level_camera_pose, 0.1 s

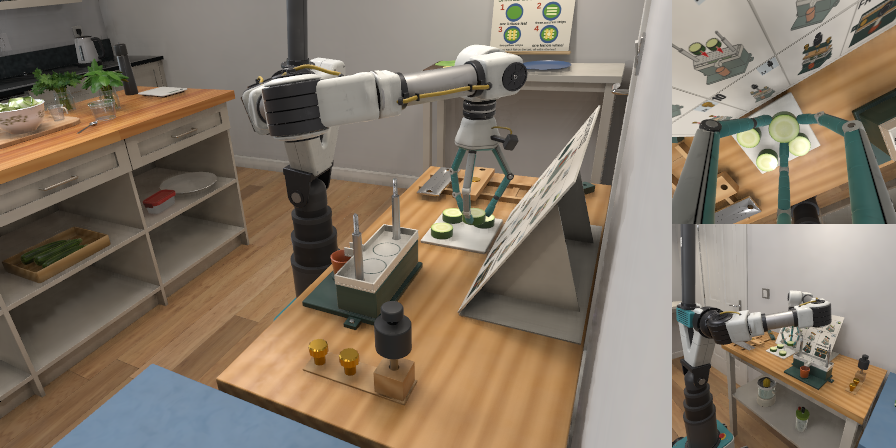R 251 465 943, 0 100 0, -100 0 -1, 43, tips 0 -27 199, 25 14 199, -24 14 199. Base. Camera 539, -3 44 89, 100 8 0
R563616486500600500400500499043t500500500i500500500m500500500 B500500500

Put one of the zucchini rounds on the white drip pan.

R557601482500600500400500499028t500508498i489494497m511493497
